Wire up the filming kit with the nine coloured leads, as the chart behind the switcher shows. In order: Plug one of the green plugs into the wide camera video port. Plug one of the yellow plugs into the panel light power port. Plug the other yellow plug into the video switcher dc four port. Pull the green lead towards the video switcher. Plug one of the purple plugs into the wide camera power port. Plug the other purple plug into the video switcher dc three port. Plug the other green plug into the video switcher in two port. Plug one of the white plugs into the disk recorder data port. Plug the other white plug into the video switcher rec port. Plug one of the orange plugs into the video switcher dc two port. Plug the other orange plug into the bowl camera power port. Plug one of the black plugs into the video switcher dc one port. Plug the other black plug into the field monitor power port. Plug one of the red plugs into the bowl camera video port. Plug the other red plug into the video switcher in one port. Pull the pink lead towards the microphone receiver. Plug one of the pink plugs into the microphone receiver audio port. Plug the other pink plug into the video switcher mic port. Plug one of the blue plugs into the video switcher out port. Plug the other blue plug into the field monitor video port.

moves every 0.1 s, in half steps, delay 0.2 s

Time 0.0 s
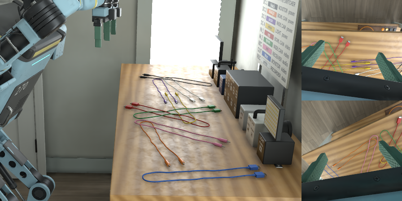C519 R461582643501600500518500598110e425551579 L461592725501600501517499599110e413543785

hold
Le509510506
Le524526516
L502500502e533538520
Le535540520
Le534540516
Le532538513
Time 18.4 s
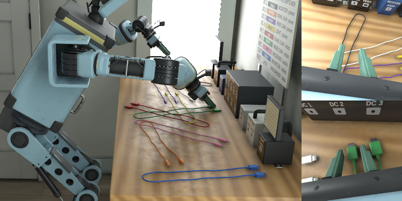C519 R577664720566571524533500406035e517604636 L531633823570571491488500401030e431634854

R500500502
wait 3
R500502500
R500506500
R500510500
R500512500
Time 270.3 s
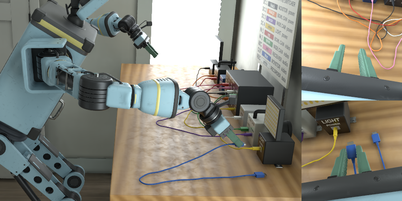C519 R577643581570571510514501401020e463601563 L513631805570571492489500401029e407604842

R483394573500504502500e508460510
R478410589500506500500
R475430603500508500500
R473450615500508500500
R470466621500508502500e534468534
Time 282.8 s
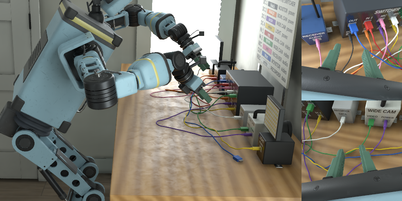C519 R557631638565571527539500408032e464605574 L574632757565570471459500409046e485584825

B503484447
B503482439
B503480432
B503479427
B503477423
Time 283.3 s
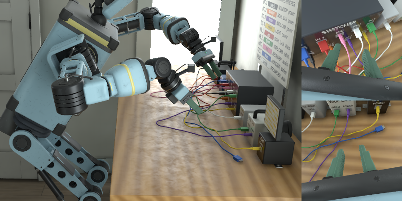C519 R545631607569571515522500402032e445605562 L582632720558571460443500418046e504584807

B503476421
B503476420
B503477421
B504478424
B504480429
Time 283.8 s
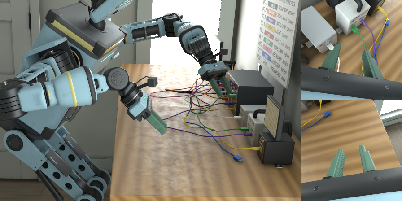C519 R508631558570571493490500400032e395605547 L579632653543571444420500440046e534583756

B503481435
B502483444
B502486452
B502489461
B502492472
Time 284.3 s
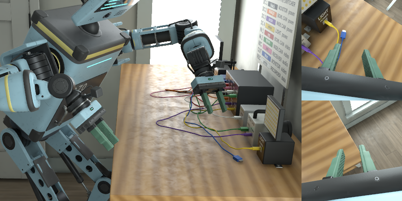C519 R473631531567571477468500405032e361605546 L564632608529571435408500460046e544583719

B501495484
hold
hold
hold
hold
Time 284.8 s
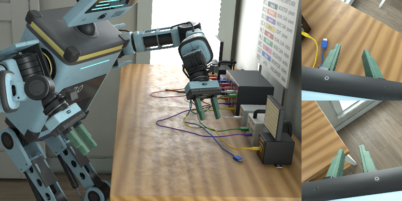C519 R464631526565571473462500407032e352605547 L559632598525571434406500465046e545583709

hold
hold
hold
L513512501
L528526499
L547542499
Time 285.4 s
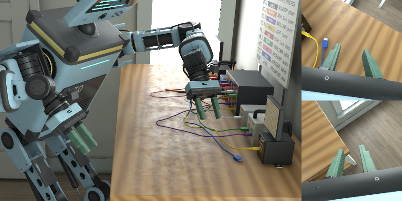C519 R464631526565571473462500407032e353605547 L560632598525571434406500465046e545584709

L557552500
L558552501500502500500
L549544502
L536532501
L523522499
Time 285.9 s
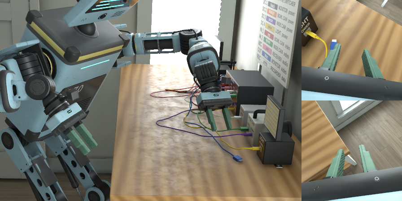C519 R464631526565571473462500407032e353605547 L573644598524571434406500466046e547593708

L512510500
L504502500
hold
L500500500
L500502500498498501482
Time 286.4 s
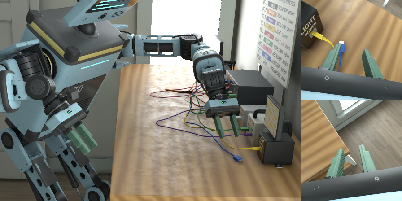C519 R464631526565571473462500407032e353605547 L577648598524571434406500466046e547596708

L504508495496492500500
L507518489492482498500
L512532481487472494500
L514542477484466494500e495534470
L514546477487472494500e493544471
L512544481491482496500e493542474
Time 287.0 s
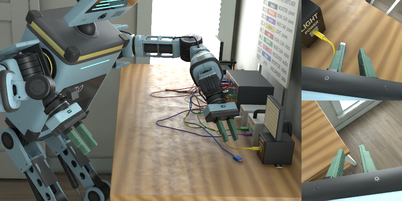C519 R464631526565571473462500407032e353605547 L579653596537565434412500452028e546600704

L510536489e495534484
L506524494497496499500e496522490
L507510500
L509502506
L515500512
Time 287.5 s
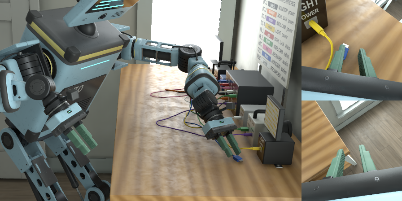C519 R464631526565571473462500407032e353605547 L582662592546560435419499442028e545607700

L517500513
L518500510
L515500509
L510506505
L506516501
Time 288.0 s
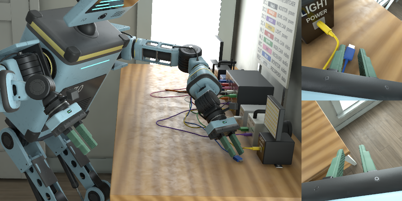C519 R464631526565571473462500407032e353605547 L585662595546560435419499442028e545607702

L502518499
L497522499502500499472
L497512495
hold
L495504496
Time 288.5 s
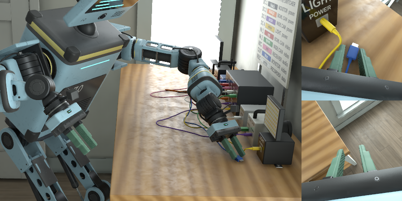C519 R464631526565571473462500407032e353605547 L586665595547560435419500442020e545610702

hold
L496504498
hold
hold
L491492508
L482478521
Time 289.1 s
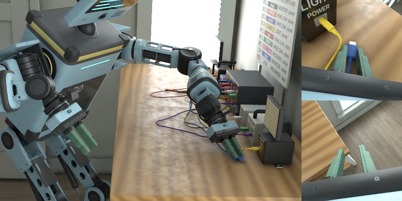C519 R464631526565571473462500407032e353605547 L586665595547560435419500442020e545610702

L476456534e512466537
L472442546
L474420559
L480406569502498499500
L491396572502494499500e502434577
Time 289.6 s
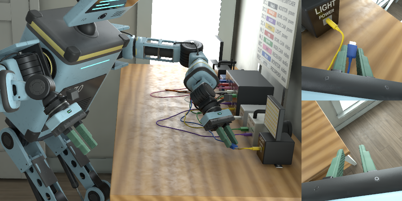C519 R464631526565571473462500407032e353605547 L580655603547560435419500442020e547604710

Re499498498 L500394571501494502500e495432570
L503392569501494502500e489436573
L505394571502494499500e485444566
L507394574502492499500e482452568
L506402581502492499500e478462571
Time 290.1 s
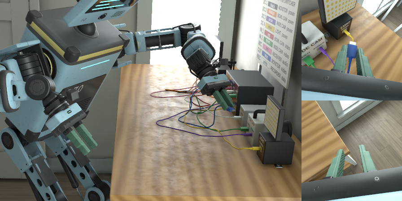C519 R464631526565571473462500407032e352605547 L578627622550560437422499438020e547588730

L507432600502490499500e475482587
L508462618500488500500e468500603
L509484627500488500500e463518609
L510496631500488500500e455532609
L510500631502488499500e448534604
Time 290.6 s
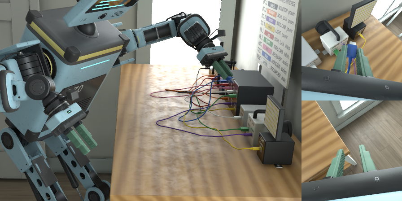C519 R464631526565571473462500407032e352605547 L579609652556560442428499430020e539582759

L509500629502486499500
L508500628500486500500
L509500629500488500500
L510498631500488500500
L509498629502486499500
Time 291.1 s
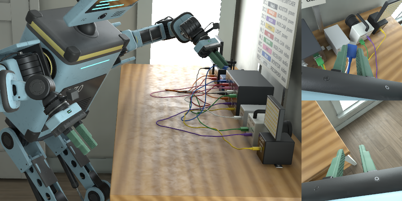C519 R464631526565571473462500407032e352604547 L580609687562560449437499423020e522595785

L507498631503486501500
L507500631501488502500
L509500629500488500500
L508498632502486499500
L507498631502486499500
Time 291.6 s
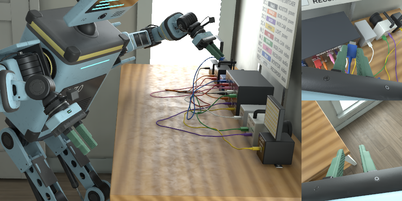C519 R464631526565571473462500407032e352604547 L581609722567560456446499416020e500608799

L508500628500486500500
L507502623501488502500
L506502614501488502500
L506502598500490500500
L505502582500492500500e478516502
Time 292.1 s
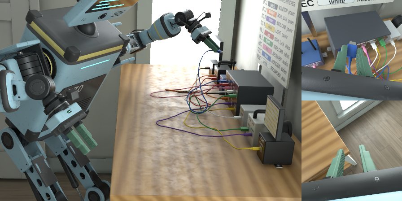C519 R464631526565571473462500407032e352604547 L582609756571560464456499410020e484615804

L504500562502494499500
L503500543502496499500
L502500525500496500500
hold
hold
